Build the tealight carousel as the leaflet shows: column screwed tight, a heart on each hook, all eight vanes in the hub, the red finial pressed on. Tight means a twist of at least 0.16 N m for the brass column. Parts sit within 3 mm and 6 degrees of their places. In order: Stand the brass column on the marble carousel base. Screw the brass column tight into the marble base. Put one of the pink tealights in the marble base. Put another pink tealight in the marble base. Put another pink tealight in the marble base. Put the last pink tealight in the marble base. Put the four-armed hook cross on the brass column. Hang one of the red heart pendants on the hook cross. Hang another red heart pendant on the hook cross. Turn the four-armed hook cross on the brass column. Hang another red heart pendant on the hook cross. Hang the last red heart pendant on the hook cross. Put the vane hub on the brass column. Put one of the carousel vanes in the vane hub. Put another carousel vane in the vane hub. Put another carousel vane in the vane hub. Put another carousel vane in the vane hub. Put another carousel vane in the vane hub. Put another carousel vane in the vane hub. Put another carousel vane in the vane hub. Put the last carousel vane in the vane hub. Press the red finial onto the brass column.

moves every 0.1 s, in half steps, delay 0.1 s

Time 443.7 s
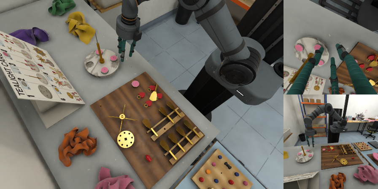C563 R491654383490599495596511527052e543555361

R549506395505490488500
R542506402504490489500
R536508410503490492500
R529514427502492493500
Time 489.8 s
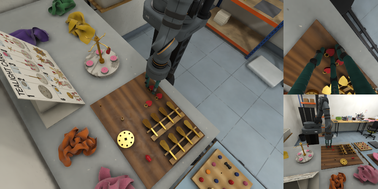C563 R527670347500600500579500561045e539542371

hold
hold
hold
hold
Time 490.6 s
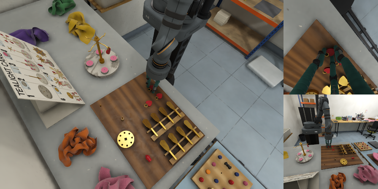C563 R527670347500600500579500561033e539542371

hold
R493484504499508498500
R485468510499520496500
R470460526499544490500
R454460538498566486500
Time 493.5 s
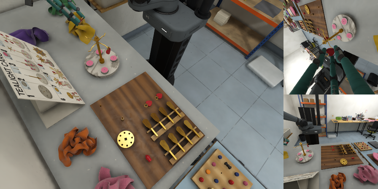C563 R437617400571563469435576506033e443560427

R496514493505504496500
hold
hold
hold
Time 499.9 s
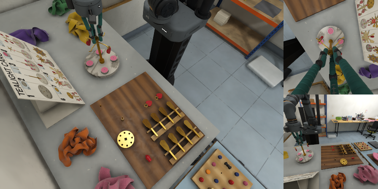C563 R457628384500600500451500413022e508528402

R500500500500514500500
R500500500500526500500
R500500500500540500500
R500500500500552500500
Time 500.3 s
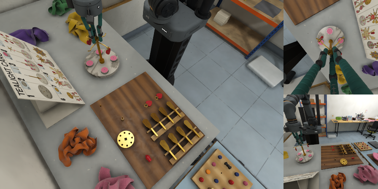C563 R457628384500600500441500419022e508528402

R500500500500562500500
R500500500500570500500
R500500500501574502500
R500498500501576502500
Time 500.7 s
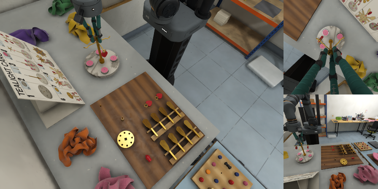C563 R457628384500600500411500454022e509529402

R500498500500576500500
R500500500500572500500
R500500500500566500500
R500500500500556500500
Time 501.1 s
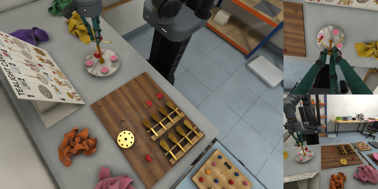C563 R457628384500600500401500510022e509529401

R500500500500546500500
R500500500500530500500
R500500500500518500500
R500500500500510500500
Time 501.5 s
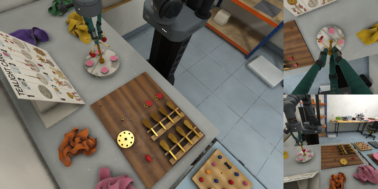C563 R457628384500600500410500544022e510530401

hold
hold
R500500500500498500514
hold
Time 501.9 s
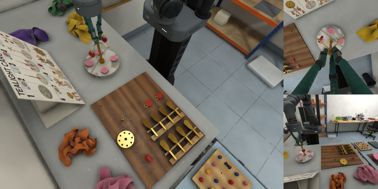C563 R457628384500600500412500548022e510530401

hold
hold
hold
hold
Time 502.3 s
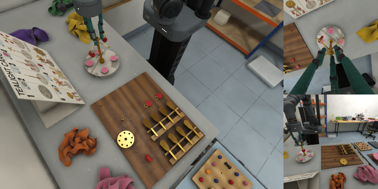C563 R457628384500600500412500547036e510530401

R500474500
R502452499500500500510
R507448496500490500500
R515456487500474500500
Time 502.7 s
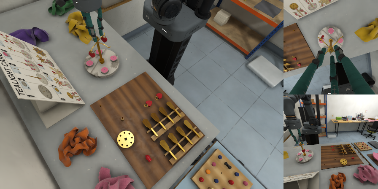C563 R458621384500600500411500546037e511529401

R529468472502450499500e527498492
R544478459502428499500
R553484451500414500500
R554490450500406500500
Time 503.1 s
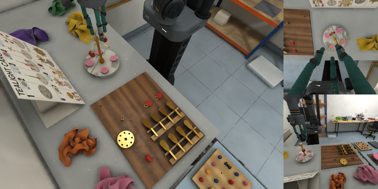C563 R465614377500600500400500505046e518528401

R553500451500404500500
R553512451499404498500
R551524452499406498500
R548534455499406498500
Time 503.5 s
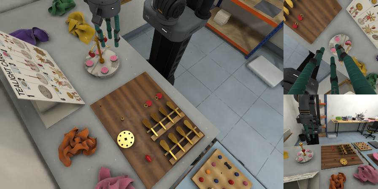C563 R477615366500600500423500436046e525527399

R547542456500406500500
R548546455500406500500
R548546455499404498500
R547544456499406498500
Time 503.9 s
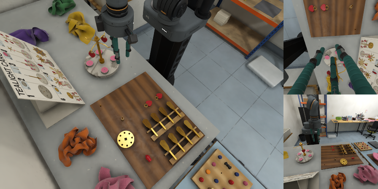C563 R488625356500600501486501401046e527527395

R545544458499406498500
R548546455499406498500
R547546456497406500500
R545544455497406500500
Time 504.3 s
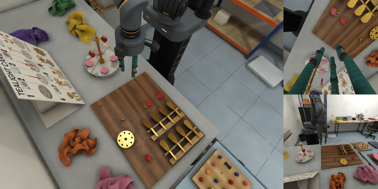C563 R499635346500600501556501417046e527529388

R547544456499406498500
R547544456499406498500
R545544455497404500500e513522454
R545544455497406500500
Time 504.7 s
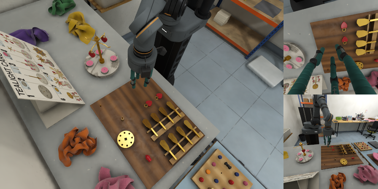C563 R509646336500600501597500477046e528532379

R547544456499410498500
R541542459499414498500
R533542465499426498500
R529540472497442500500
